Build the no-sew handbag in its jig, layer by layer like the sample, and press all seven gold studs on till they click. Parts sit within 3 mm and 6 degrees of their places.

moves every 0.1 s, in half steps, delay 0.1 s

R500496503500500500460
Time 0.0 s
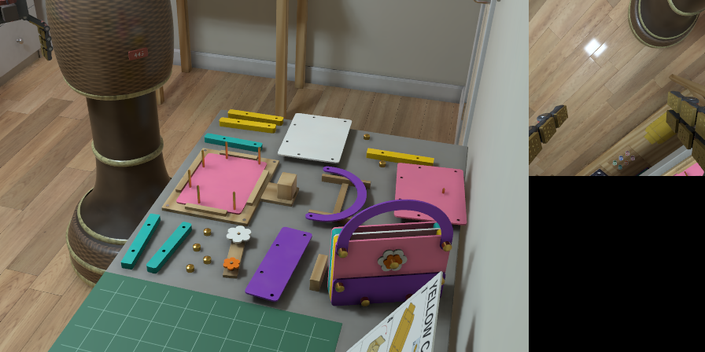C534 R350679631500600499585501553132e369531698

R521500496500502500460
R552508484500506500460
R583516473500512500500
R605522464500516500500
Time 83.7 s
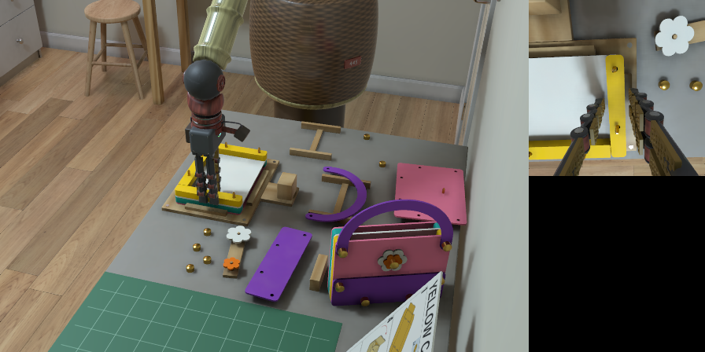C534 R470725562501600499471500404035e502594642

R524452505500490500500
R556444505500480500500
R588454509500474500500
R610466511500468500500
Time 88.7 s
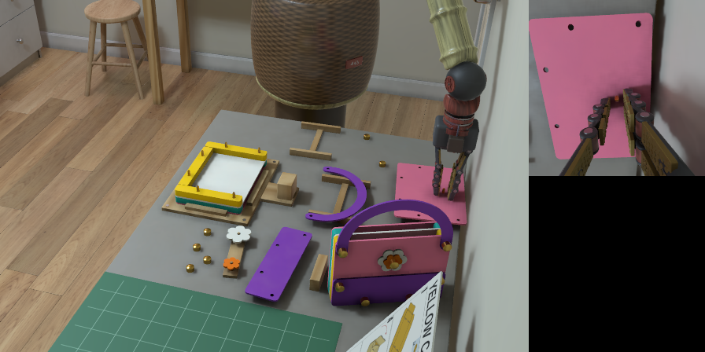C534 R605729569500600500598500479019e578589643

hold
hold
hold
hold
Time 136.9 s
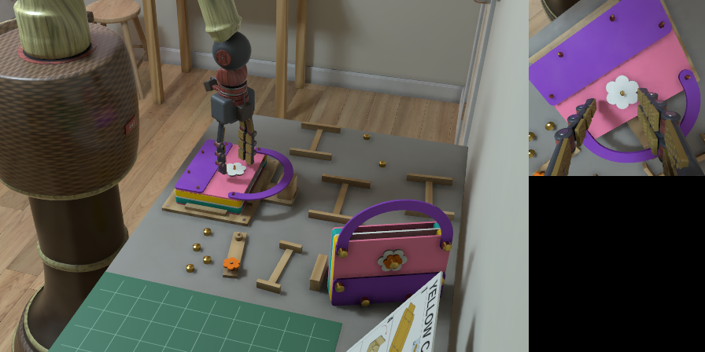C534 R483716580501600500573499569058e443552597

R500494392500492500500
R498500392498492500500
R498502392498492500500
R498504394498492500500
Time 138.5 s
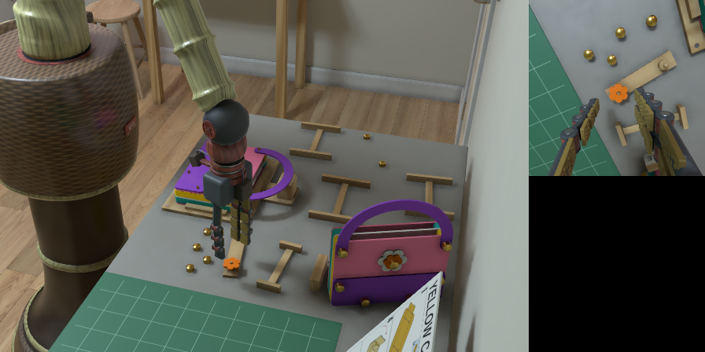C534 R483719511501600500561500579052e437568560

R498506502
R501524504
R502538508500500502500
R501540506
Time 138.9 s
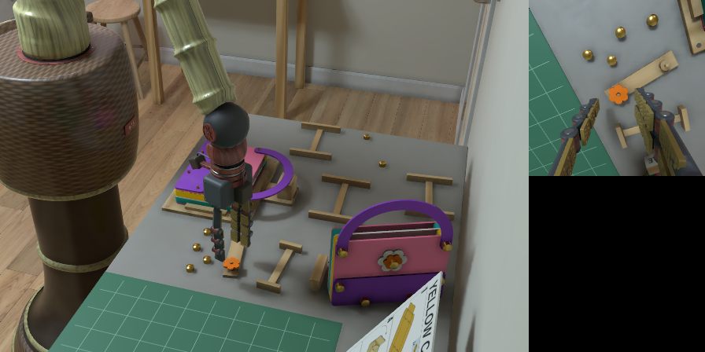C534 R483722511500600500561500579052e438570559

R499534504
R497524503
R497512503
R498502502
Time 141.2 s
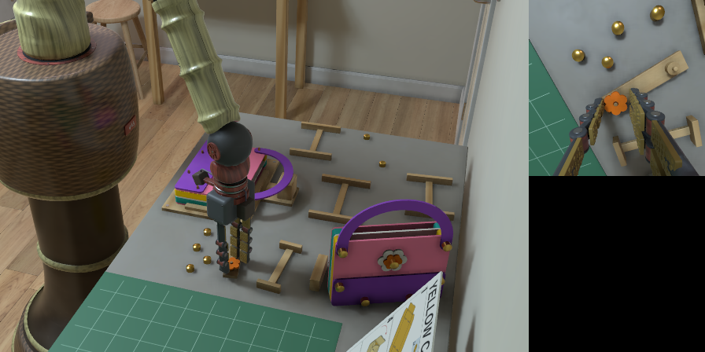C534 R484731512499600500561500579033e440577558

hold
R498496502500500500496
hold
R498482502
R498458502
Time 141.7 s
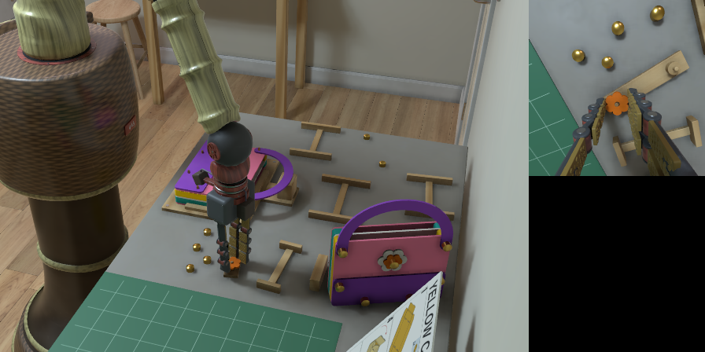C534 R484731512499600500561500579031e440577558

R499442515500502498500
R498440537
R497450564500504502500
R499464584500506502500
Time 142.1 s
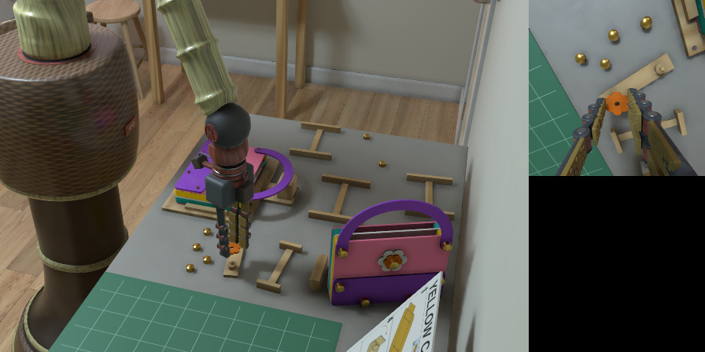C534 R483721515501600500562500579031e438568562

R498478598500506502500
R499486600502506500500
R499488600502506500500
R497492601502508500500
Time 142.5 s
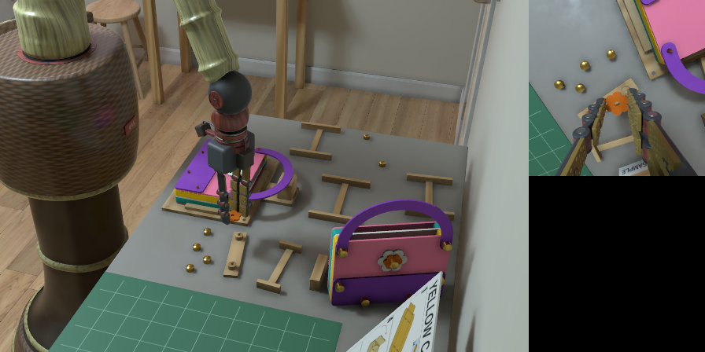C534 R484716535500600500565500576031e439559573

R497494601500508500500
R499494602500506500500
R499494602502506500500
R497496601502506502500
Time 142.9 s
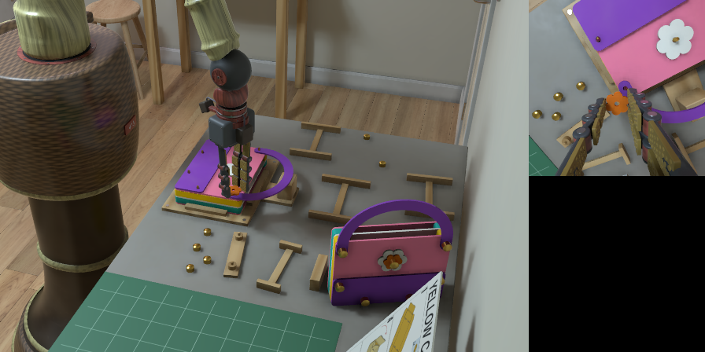C534 R484715557500600499569501572031e440554585

R498498595502506500500
R498498588502506500500
R499498572
R498498549502502500500
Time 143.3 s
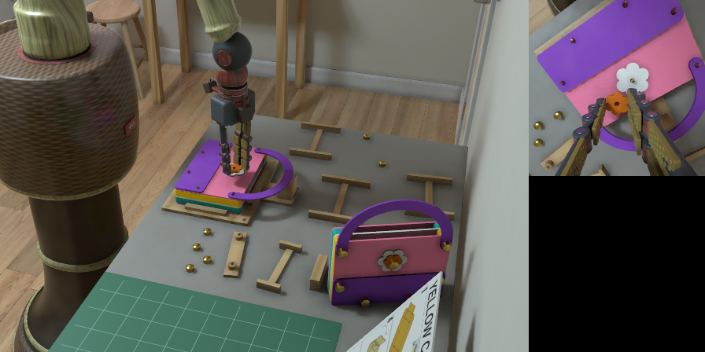C534 R484715578500600499573500569031e442551597

R500498527
R498498511
hold
hold
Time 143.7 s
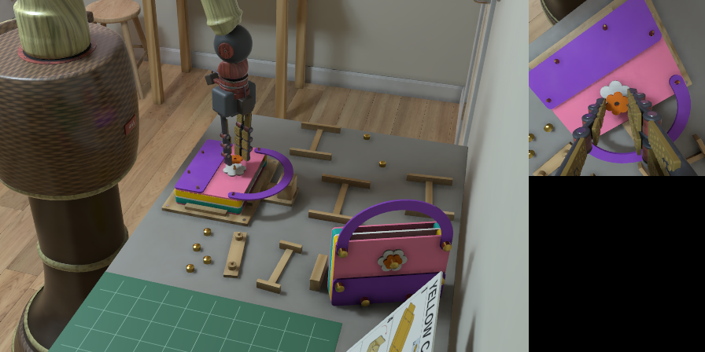C534 R484715585500600500573500568031e443550601

hold
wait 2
R497498497
hold
hold
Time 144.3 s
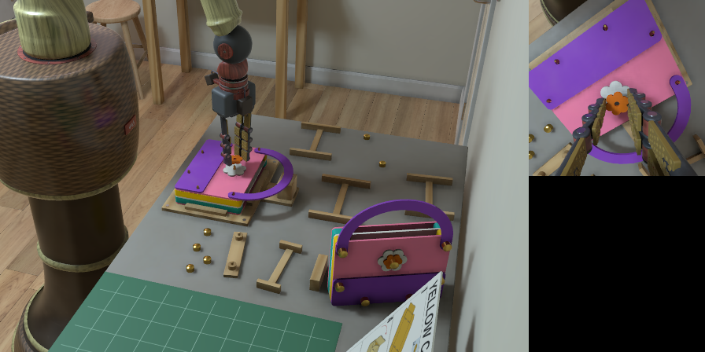C534 R484715585500600500573500568031e443550601

hold
R498498500500494500500
R496502501500488500500
R496510499500486500500
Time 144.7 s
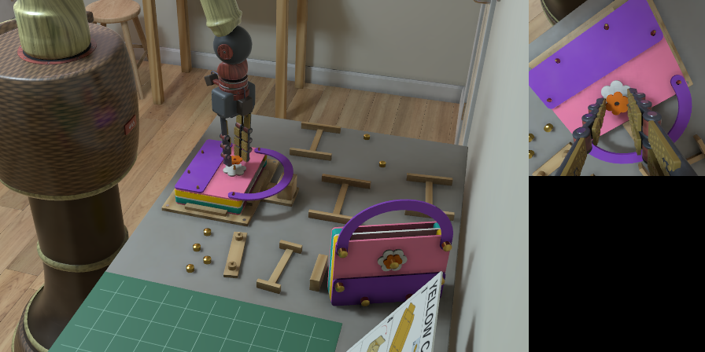C534 R484715585500600500572500569031e443551601

R498514498500490500500
R498512500
R498508500500498500500
R498506500
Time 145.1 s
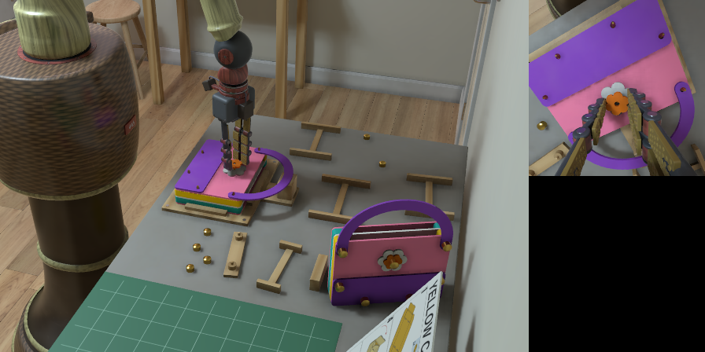C534 R484718585500600500567500574031e445553600

R498504498
R498504498
R498506498
hold
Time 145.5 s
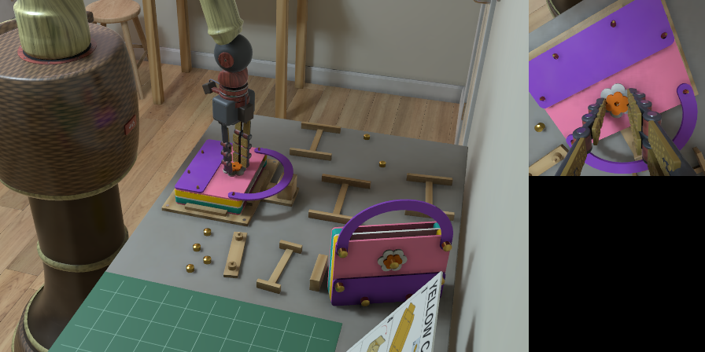C534 R483720585499600500566500575031e446554600

hold
R498498500500500500512
hold
hold
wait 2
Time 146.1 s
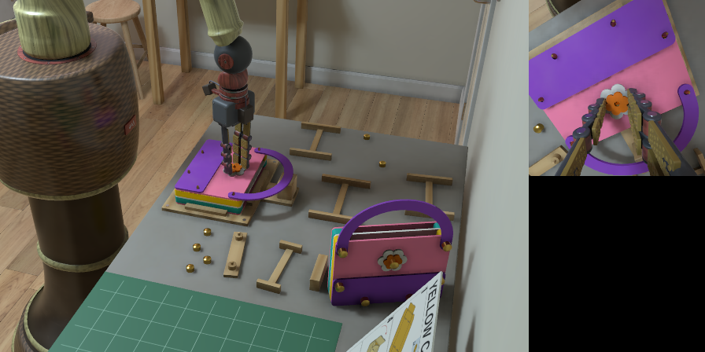C534 R483721585500600500567500575031e446555599

hold
hold
hold
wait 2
R504478501500498500490
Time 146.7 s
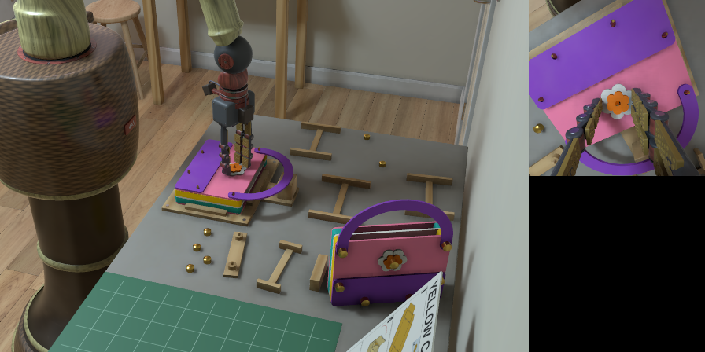C534 R483721585500600500566500575043e446555599

R517462505
R550460512500494500500
R578472520500490500500
R599484524500488500500
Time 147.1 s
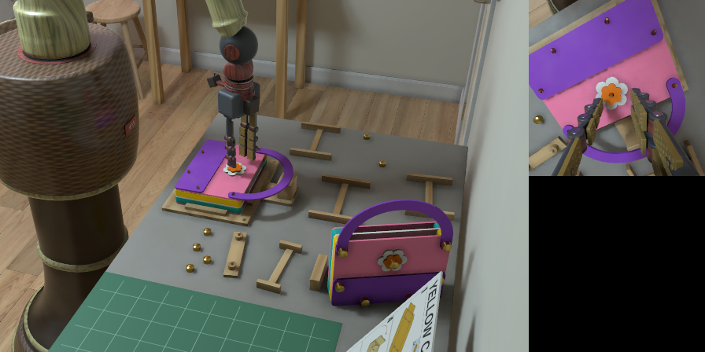C534 R488715586500600500565500576038e445552602

R603494525500488500500
R603500525502486500500
R601502526502486498500
R600504526500486498500
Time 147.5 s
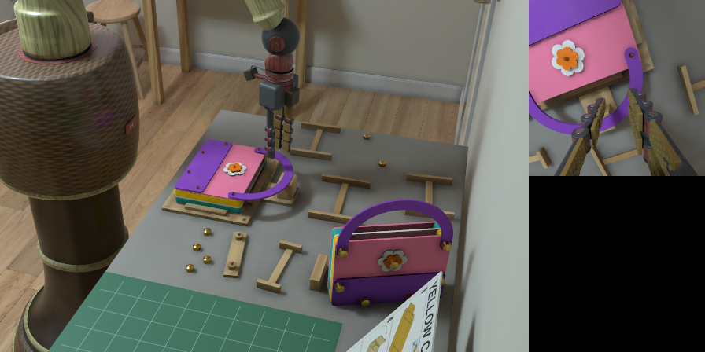C534 R511714592499600500557501582034e455557606

R599506524500484498500
R601508524502484498500
R601510524502484498500
R599512524501484496500
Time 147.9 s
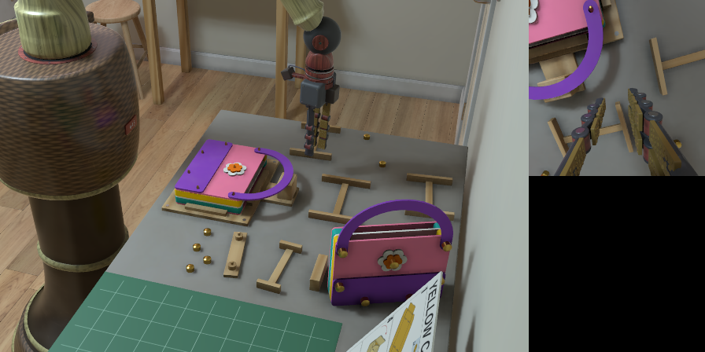C534 R534716598498600500547501588034e465568610

R595512523501486496500
R589510522500488498500
R584510521500488498500
R578510520502490498500
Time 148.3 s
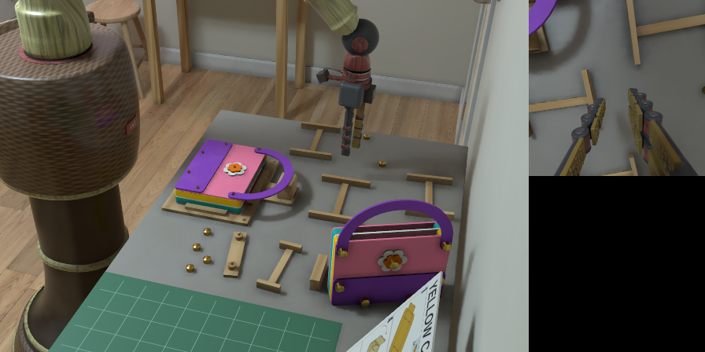C534 R555719603499600500538501593034e475582614

R571508516501492496500
R562506513499494496500
R552504512500494498500
R537502509
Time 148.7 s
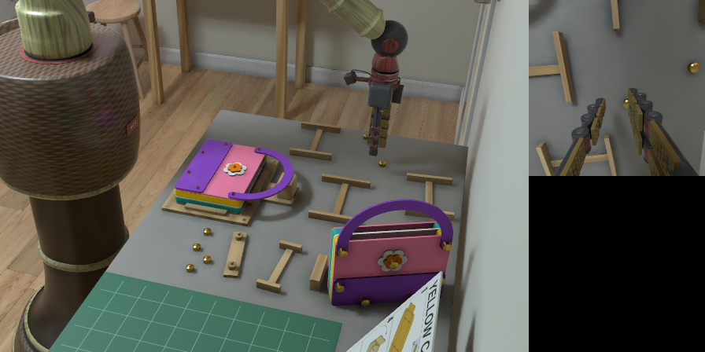C534 R572721607499600500531501595034e482596616

R522500506
R509498502
hold
hold
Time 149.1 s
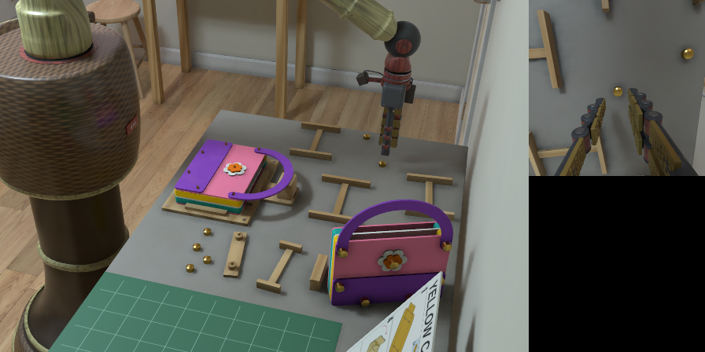C534 R578723609499600500530500595034e484604617

hold
hold
hold
R494512501502498498500
R491530504
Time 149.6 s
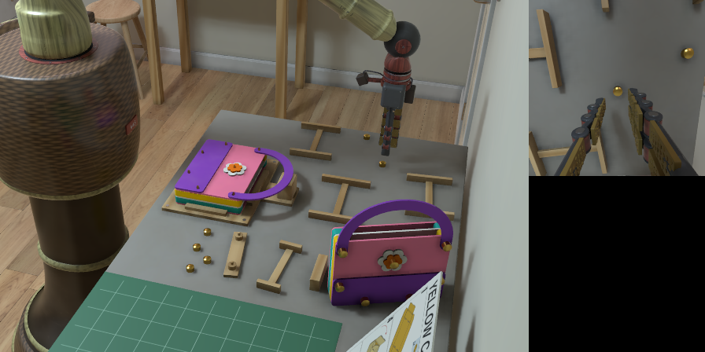C534 R578723609500600500530500595034e484604617

R490542502
R494540501
R496532499
R496522499
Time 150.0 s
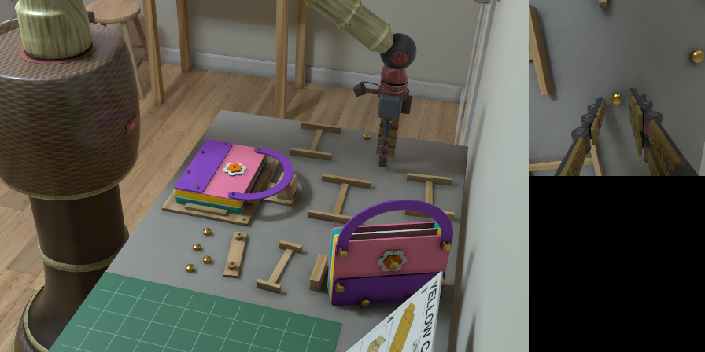C534 R577731610500600500529500596033e485609617

hold
R496498499
hold
hold
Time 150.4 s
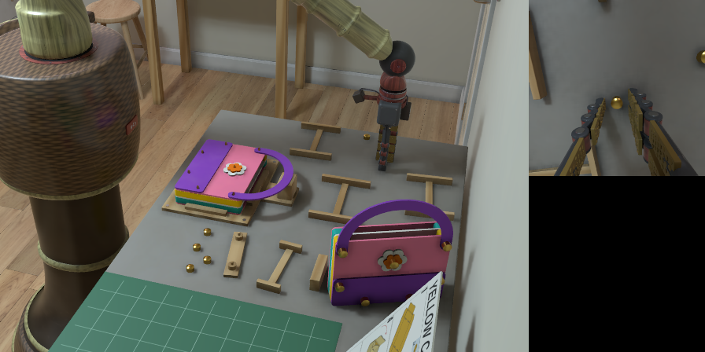C534 R577734609501600500529499596033e485612617

hold
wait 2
R494496499
hold
hold
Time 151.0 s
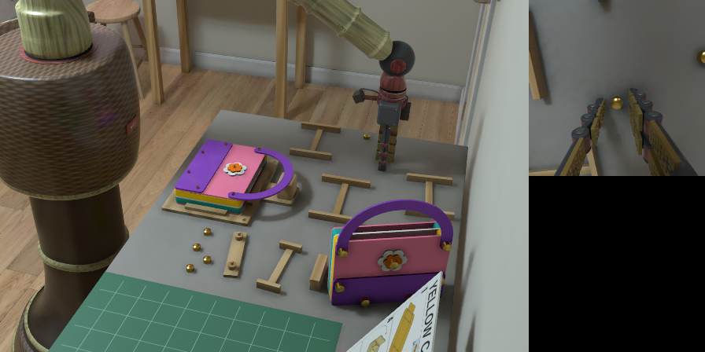C534 R577735609500600500529499596034e485612617

hold
R498494498500500500467
hold
hold
hold
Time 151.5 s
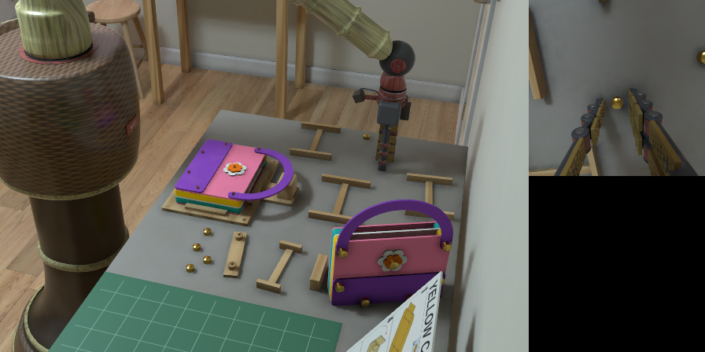C534 R577734609500600500529500596034e485612617

hold
hold
hold
hold
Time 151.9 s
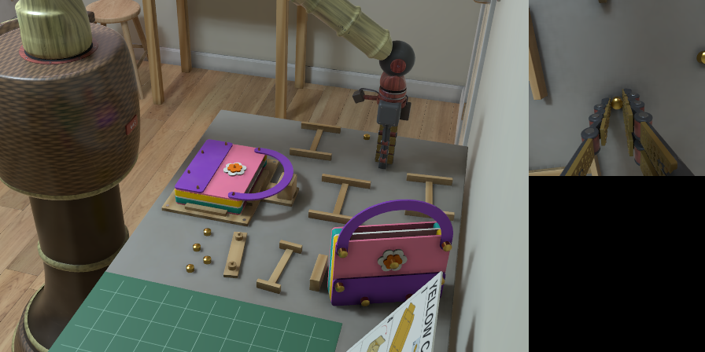C534 R577734609500600500529500596016e485612617

hold
hold
hold
hold
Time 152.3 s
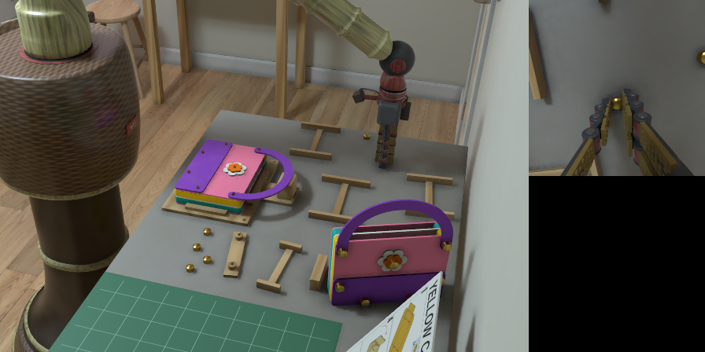C534 R577734609500600500529500596015e485612617

R492486500
R485468499
R475454497
R458456497
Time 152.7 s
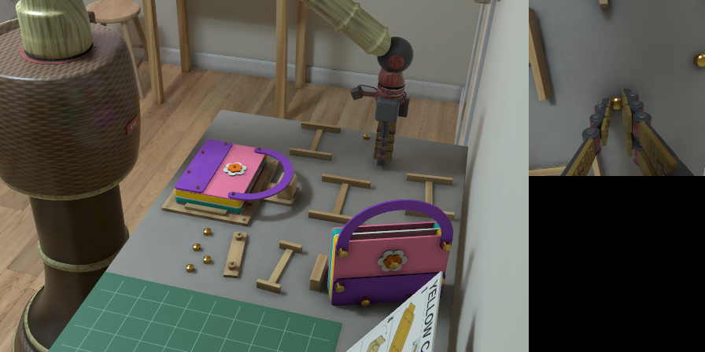C534 R575731609501600500529500596015e484608617

R442466496
R436472497
R430474496
R423476496
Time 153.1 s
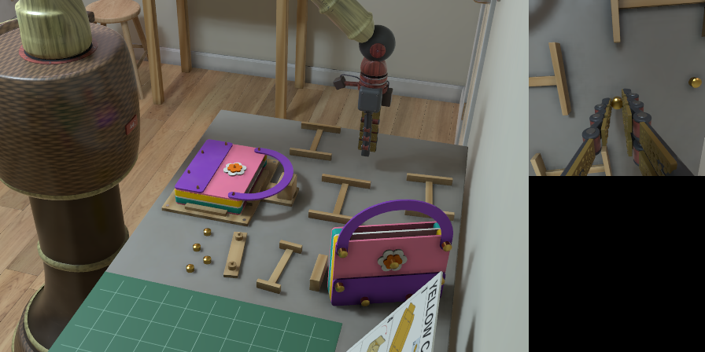C534 R563724609501600500529499596015e480592617

R419478495
R413480496
R407482495
R403482496
